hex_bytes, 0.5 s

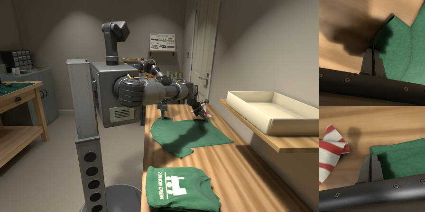R 368 548 1229, 59 79 13, 20 0 -98, 3. L 37 552 1250, 0 100 0, 21 0 -98, 3. Base. Camera 566, 1 34 94, 100 -2 0

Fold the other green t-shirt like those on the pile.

7FF8238058067F6803FBF7FA8257F87F7803801FD0800800800
